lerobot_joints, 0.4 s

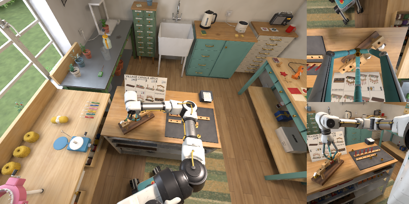R joints 72 36 -73 113 78 -101 45, 539 -89 223, 0 0 -100, 88 48 0, 14, tips 0 -14 199, 12 7 200, -12 7 199. Torso joints 477. Base. Camera 55 -24 1173, 51 -23 -83, -40 -91 1
{"j1.pos": 72.2, "j2.pos": 36.0, "j3.pos": -73.5, "j4.pos": 113.3, "j5.pos": 78.3, "j6.pos": -100.6, "j7.pos": 45.3, "grip.pos": 8, "thumb_x.pos": 0.0, "thumb_y.pos": -13.5, "thumb_z.pos": 199.0, "index_x.pos": 11.7, "index_y.pos": 6.9, "index_z.pos": 199.6, "middle_x.pos": -12.1, "middle_y.pos": 6.7, "middle_z.pos": 199.1, "t1.pos": 476.8, "forward.pos": 0.0, "left.pos": 0.0, "turn_left.pos": 0.0}

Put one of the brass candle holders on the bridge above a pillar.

{"j1.pos": 72.4, "j2.pos": 22.7, "j3.pos": -76.4, "j4.pos": 100.5, "j5.pos": 74.4, "j6.pos": -98.4, "j7.pos": 41.1, "grip.pos": 0, "thumb_x.pos": 0.0, "thumb_y.pos": -8.7, "thumb_z.pos": 197.6, "index_x.pos": 4.1, "index_y.pos": 2.9, "index_z.pos": 197.2, "middle_x.pos": -5.2, "middle_y.pos": 2.9, "middle_z.pos": 196.6, "t1.pos": 476.8, "forward.pos": 0.0, "left.pos": 0.1, "turn_left.pos": 0.0}
